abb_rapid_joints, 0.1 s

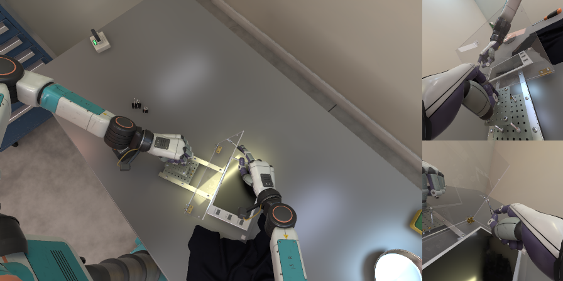R joints 74 42 -106 86 -9 15 109, 533 -30 52, -9 57 -82, 71 62 35, 0, tips 33 78 94, 27 116 113, 5 29 74, -8 26 68, -19 29 65. L joints 66 66 -100 126 18 -19 56, 410 100 71, 17 -30 -94, -66 67 -34, 0, tips 21 -44 80, 19 -44 117, 6 -36 87, -9 -31 78, -20 -32 71. Torso joints 495. Camera 362 -181 886, 18 32 -93, 76 -64 -8
T_ROB_R: MoveAbsJ [73.9,41.9,-106.5,86.5,-9.4,15.5,109.4], vmax, fine, tool0;
T_ROB_R: g_MoveTo 0.0;
T_ROB_R: Set_thumb [32.7,78.2,94.1];
T_ROB_R: Set_index [27.2,115.8,113.3];
T_ROB_R: Set_middle [5.4,28.9,74.1];
T_ROB_R: Set_ring [-8.4,25.7,68.5];
T_ROB_R: Set_little [-19.4,28.5,64.7];
T_ROB_L: MoveAbsJ [65.8,65.7,-100.0,125.8,18.0,-19.4,55.6], vmax, fine, tool0;
T_ROB_L: g_MoveTo 0.0;
T_ROB_L: Set_thumb [21.4,-44.0,80.3];
T_ROB_L: Set_index [18.7,-43.9,116.9];
T_ROB_L: Set_middle [6.0,-36.3,86.9];
T_ROB_L: Set_ring [-8.9,-31.3,78.3];
T_ROB_L: Set_little [-19.6,-32.3,70.9];
Set_torso [495.1];

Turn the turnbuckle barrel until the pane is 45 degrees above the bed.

T_ROB_R: MoveAbsJ [73.6,43.3,-106.6,88.6,-9.6,14.9,108.8], vmax, fine, tool0;
T_ROB_R: Set_thumb [33.3,77.9,94.4];
T_ROB_R: Set_index [29.4,109.0,116.2];
T_ROB_R: Set_middle [5.3,29.2,73.8];
T_ROB_R: Set_ring [-8.7,25.7,68.7];
T_ROB_R: Set_little [-18.5,28.7,64.4];
T_ROB_L: MoveAbsJ [64.8,65.3,-100.0,124.8,17.3,-19.4,55.8], vmax, fine, tool0;
T_ROB_L: Set_thumb [21.3,-44.8,79.9];
T_ROB_L: Set_index [17.3,-45.1,116.5];
T_ROB_L: Set_middle [6.6,-36.6,87.1];
T_ROB_L: Set_ring [-9.0,-31.1,77.9];
T_ROB_L: Set_little [-19.4,-32.3,71.7];
